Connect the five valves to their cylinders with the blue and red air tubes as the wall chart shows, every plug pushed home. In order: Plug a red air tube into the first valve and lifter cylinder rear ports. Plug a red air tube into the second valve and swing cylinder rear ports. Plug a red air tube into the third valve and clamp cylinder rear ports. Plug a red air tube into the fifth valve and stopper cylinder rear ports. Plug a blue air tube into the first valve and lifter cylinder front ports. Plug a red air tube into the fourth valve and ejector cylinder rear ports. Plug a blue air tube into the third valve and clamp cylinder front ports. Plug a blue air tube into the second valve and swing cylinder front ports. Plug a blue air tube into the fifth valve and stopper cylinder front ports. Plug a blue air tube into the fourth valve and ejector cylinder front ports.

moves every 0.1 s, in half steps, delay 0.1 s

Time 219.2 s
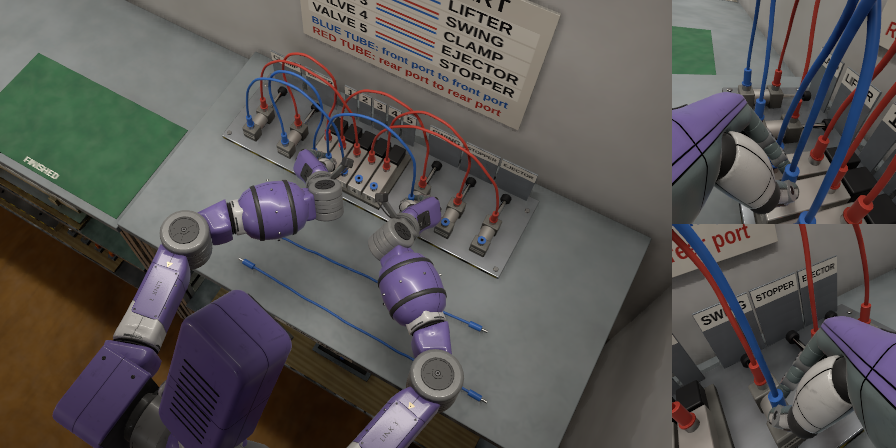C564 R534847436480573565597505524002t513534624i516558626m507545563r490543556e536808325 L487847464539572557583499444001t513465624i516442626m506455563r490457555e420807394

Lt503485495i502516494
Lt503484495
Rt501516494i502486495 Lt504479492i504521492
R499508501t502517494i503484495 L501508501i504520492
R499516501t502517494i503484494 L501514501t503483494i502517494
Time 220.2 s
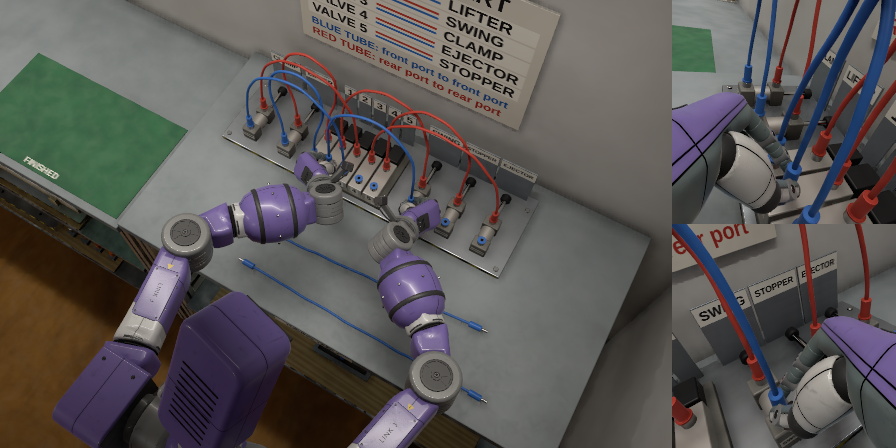C564 R534850436480573566597505524001t514536624i516558626m507545563r490543556e536810325 L487850463539571558583500444001t515464624i518442626m506455563r490457555e421808394

R499516501t505533484i507467483 L501514501t504467484i506534482
R500504503t504533484 L501504501
R500494503t504532484 L501494501
hold
R500496500 Lt505468485i506533483
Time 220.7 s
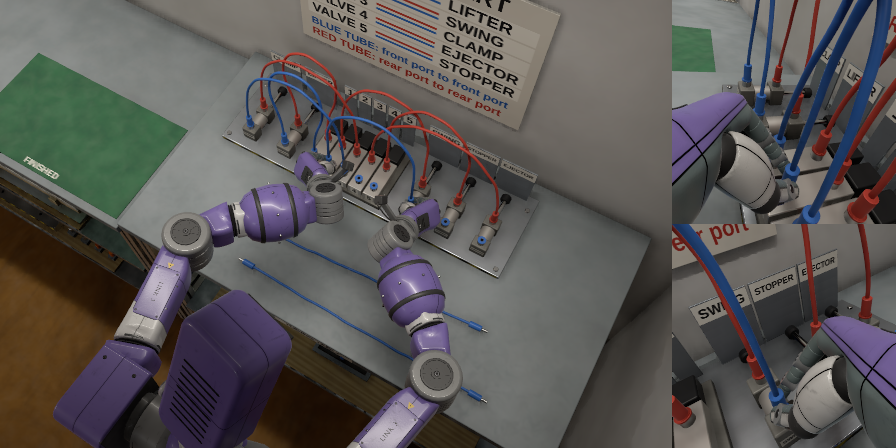C564 R534850436480573565597505524000t512536623i516558626m507545563r490543556e536810325 L487850464539572557583499444000t513464624i516442626m506455563r490457555e421808394

Rt505524490i505475489 Lt504475490i505525489
Rt504517494i503482493m500500499r500501499 Lt503483494i503517493m500500499
Rt504519493i504479492 L500498500t503484495i503517494
Rt505523491i505476490
Rt505527488i504473487m500500501r500499501 L500496500
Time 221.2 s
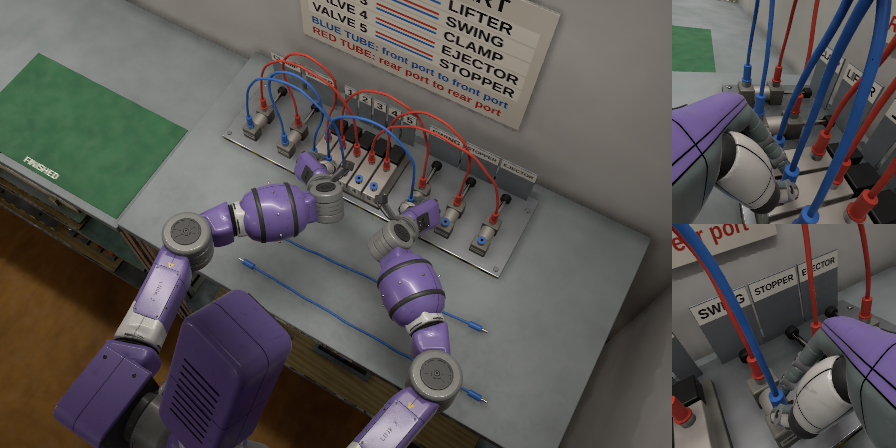C564 R534850436480573565597505524001t512536624i519558627m507545562r490544555e536810325 L487850464539572557583499444001t513465624i516442626m506455562r490457555e421808394

Rt505529487i502470485 Lt503483494m500500501
Rt508532485i507467483 L500496500t504479492i503521491
Rt508532484i506467482 Lt504476490i504525489
L500496500t505473488i505528487
Rt508530486i506470485 Li505527488
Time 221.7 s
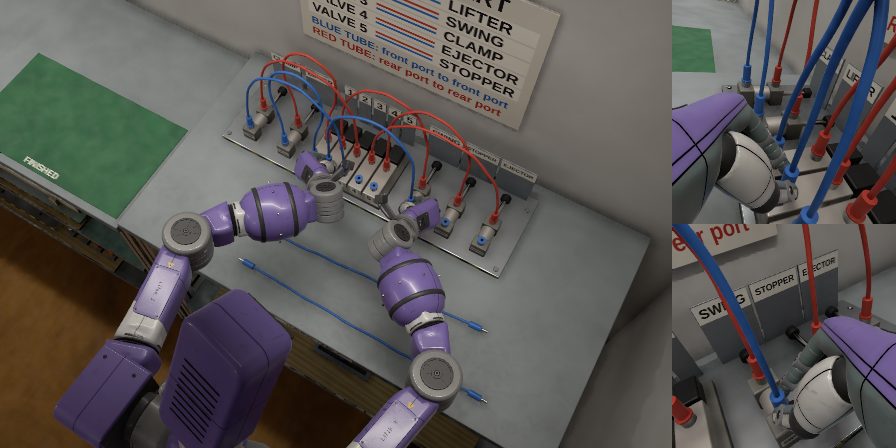C564 R534850436480573565597506524000t511536623i516557626m507545563r490543556e536810325 L487849464539572557583499444001t512464624i516442626m506455563r490457555e421808394

Rt503514496i502486495 Lt502488496i502513496
Rt500499500i499500500 Lt500501500i499500500
Rt500499500i500501500 Lt500502500i499499499
Rt500498500i500501500 Lt501502500i500499499
Ri500501500 Lt501502500i500498500
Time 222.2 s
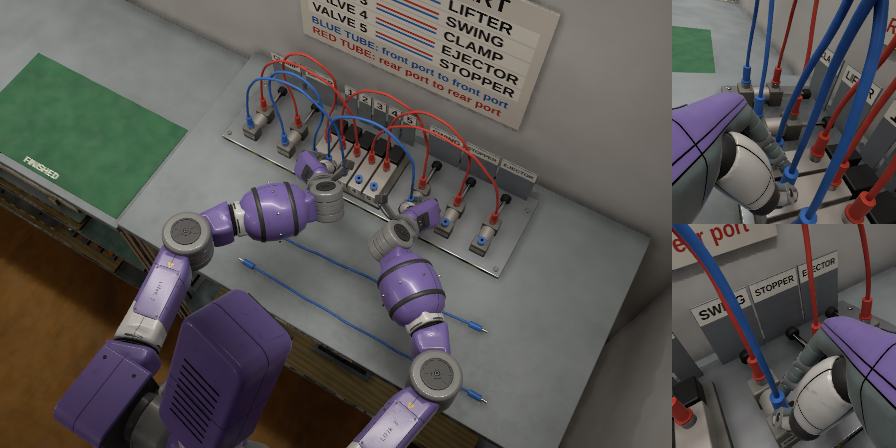C564 R534849436480573565597505524003t510534624i516560627m507545563r490543556e536810325 L487849464539572557583499444004t511467624i515440626m506455563r490457555e421808394

Rt501497500i500503500 Lt501503500i499496500
Rt503493500i499507499m500498503r500498504 Lt502506500i499493499m500502503r500502504
Rt504494501i500505499m500499503r500497506 Lt502504500i499496499m500501503r500503506
Rt503498501i499503499m499499507r500498508 Lt502502500m500501507r500502508
Lm500500504
